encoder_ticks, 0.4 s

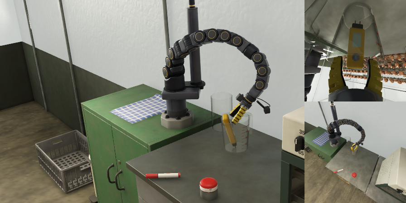R joints -36 19 -21 15 3 30 149, 263 283 147, 7 -63 -77, 99 11 1, 56. Camera 1833 299 856, -91 -21 -37, -19 98 -9
1639,2264,1808,2222,2081,2390,3747,56

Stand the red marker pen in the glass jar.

1661,2242,1822,2227,2065,2398,3680,55
